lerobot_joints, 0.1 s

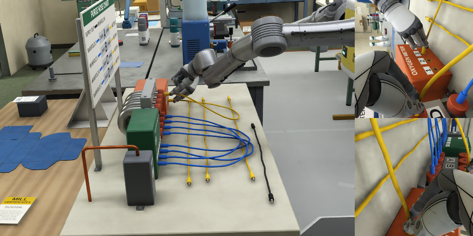R joints 48 53 -63 62 -44 26 43, 793 -289 51, 78 -3 -63, -1 100 -5, 0, tips 17 41 135, 19 59 137, 7 47 75, -11 44 67. L joints 91 27 -112 75 12 -11 39, 794 -89 154, 75 1 -67, 2 100 4, 0, tips 17 -42 135, 18 -60 137, 7 -47 75, -10 -45 67. Torso joints 766. Base. Camera 703 1628 724, 4 -93 -37, -100 -2 -5
{"right_j1.pos": 47.6, "right_j2.pos": 52.6, "right_j3.pos": -62.5, "right_j4.pos": 62.2, "right_j5.pos": -44.3, "right_j6.pos": 25.9, "right_j7.pos": 43.1, "right_grip.pos": 0, "right_thumb_x.pos": 16.8, "right_thumb_y.pos": 40.6, "right_thumb_z.pos": 134.9, "right_index_x.pos": 18.7, "right_index_y.pos": 59.0, "right_index_z.pos": 136.7, "right_middle_x.pos": 7.0, "right_middle_y.pos": 46.8, "right_middle_z.pos": 75.1, "right_ring_x.pos": -10.9, "right_ring_y.pos": 44.5, "right_ring_z.pos": 66.7, "left_j1.pos": 91.4, "left_j2.pos": 27.2, "left_j3.pos": -111.8, "left_j4.pos": 74.6, "left_j5.pos": 12.3, "left_j6.pos": -11.1, "left_j7.pos": 38.7, "left_grip.pos": 0, "left_thumb_x.pos": 17.1, "left_thumb_y.pos": -42.4, "left_thumb_z.pos": 135.2, "left_index_x.pos": 18.0, "left_index_y.pos": -60.2, "left_index_z.pos": 136.7, "left_middle_x.pos": 7.0, "left_middle_y.pos": -47.2, "left_middle_z.pos": 75.2, "left_ring_x.pos": -10.5, "left_ring_y.pos": -44.5, "left_ring_z.pos": 66.5, "t1.pos": 765.6, "forward.pos": 0.0, "left.pos": 0.0, "turn_left.pos": 0.0}

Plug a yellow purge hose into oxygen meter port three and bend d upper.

{"right_j1.pos": 48.4, "right_j2.pos": 50.6, "right_j3.pos": -62.1, "right_j4.pos": 58.7, "right_j5.pos": -43.7, "right_j6.pos": 26.8, "right_j7.pos": 41.5, "right_grip.pos": 0, "right_thumb_x.pos": 18.8, "right_thumb_y.pos": 59.9, "right_thumb_z.pos": 128.0, "right_index_x.pos": 20.5, "right_index_y.pos": 38.2, "right_index_z.pos": 128.5, "right_middle_x.pos": 7.0, "right_middle_y.pos": 46.8, "right_middle_z.pos": 75.0, "right_ring_x.pos": -10.8, "right_ring_y.pos": 44.5, "right_ring_z.pos": 66.6, "left_j1.pos": 90.6, "left_j2.pos": 25.6, "left_j3.pos": -112.0, "left_j4.pos": 70.6, "left_j5.pos": 12.9, "left_j6.pos": -9.3, "left_j7.pos": 37.9, "left_grip.pos": 0, "left_thumb_x.pos": 19.5, "left_thumb_y.pos": -63.6, "left_thumb_z.pos": 127.7, "left_index_x.pos": 20.9, "left_index_y.pos": -38.9, "left_index_z.pos": 128.6, "left_middle_x.pos": 7.0, "left_middle_y.pos": -47.3, "left_middle_z.pos": 74.2, "left_ring_x.pos": -10.5, "left_ring_y.pos": -44.6, "left_ring_z.pos": 66.5, "t1.pos": 765.3, "forward.pos": 0.0, "left.pos": 0.0, "turn_left.pos": 0.0}
